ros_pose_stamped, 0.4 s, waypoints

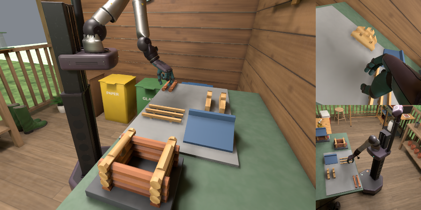R 430 -87 132, 1 0 -100, 92 -40 1, 31, tips 15 24 124, 23 70 126, 6 69 125, -10 40 66, -21 39 60. Base. Camera 305 -966 438, 9 89 -45, 100 -9 2
pose: {position: {x: 0.4299, y: -0.0867, z: 0.1322}, orientation: {x: 0.837, y: 0.547, z: 0.007, w: 0.003}}
gripper: {position: 0.0311}
thumb: {thumb_x: 0.0151, thumb_y: 0.0237, thumb_z: 0.1243}
index: {index_x: 0.0232, index_y: 0.0701, index_z: 0.1257}
middle: {middle_x: 0.0061, middle_y: 0.0695, middle_z: 0.1251}
ring: {ring_x: -0.0098, ring_y: 0.0404, ring_z: 0.0658}
little: {little_x: -0.0210, little_y: 0.0395, little_z: 0.0598}
base: {forward: 0.0000, left: 0.0000, turn_left: 0.000}

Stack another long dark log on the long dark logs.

pose: {position: {x: 0.4899, y: 0.0642, z: 0.1014}, orientation: {x: 0.835, y: 0.550, z: 0.003, w: 0.003}}
gripper: {position: 0.0313}
thumb: {thumb_x: 0.0144, thumb_y: 0.0244, thumb_z: 0.1243}
index: {index_x: 0.0231, index_y: 0.0696, index_z: 0.1257}
middle: {middle_x: 0.0059, middle_y: 0.0687, middle_z: 0.1251}
ring: {ring_x: -0.0099, ring_y: 0.0407, ring_z: 0.0656}
little: {little_x: -0.0207, little_y: 0.0395, little_z: 0.0600}
base: {forward: 0.0000, left: 0.0002, turn_left: 0.000}
